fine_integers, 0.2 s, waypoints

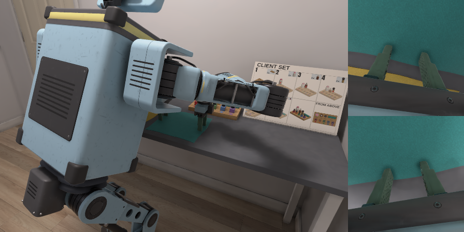R 399 -210 819, 0 0 -100, 99 16 0, 46. L 370 1 819, 0 0 -100, -99 -16 0, 46. Base. Camera -396 -609 1314, 73 52 -45, 58 -81 1
39923,-20953,81864,-20288,-23909,8,4636,37001,93,81906,-23930,20349,-18,4634,0,0,0

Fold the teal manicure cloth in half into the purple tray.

39945,-20963,81371,-20472,-23812,-20,4636,37000,101,81451,-23830,20420,-98,4634,12,33,2
